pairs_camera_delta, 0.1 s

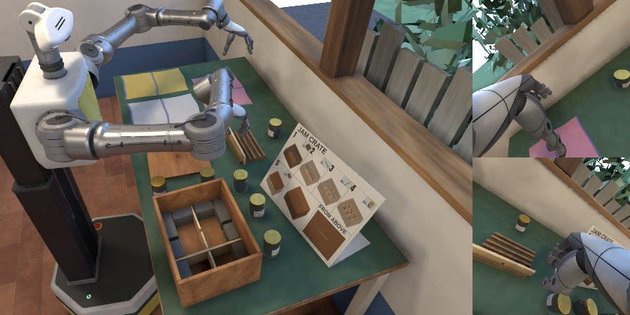R -6 -104 1362, -3 74 67, 98 -11 16, 28, tips 15 28 134, 25 73 136, 7 72 136, -11 73 131. L 7 -488 1615, -2 73 68, -96 17 -22, 104, tips 9 10 133, 25 -112 135, 6 -113 135, -11 -113 131. Base. Camera 1046, 2 -73 -68

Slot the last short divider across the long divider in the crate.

R: position x=+10 y=-24 z=+37 rotation rx=+0.6 ry=-5.5 rz=-5.1 grip=+1 thumb thumb_x=+0 thumb_y=-1 thumb_z=+0 middle middle_x=+0 middle_y=+0 middle_z=+0 | L: position x=+0 y=+0 z=+0 | base forward=+0 left=+0 turn_left=+0.0
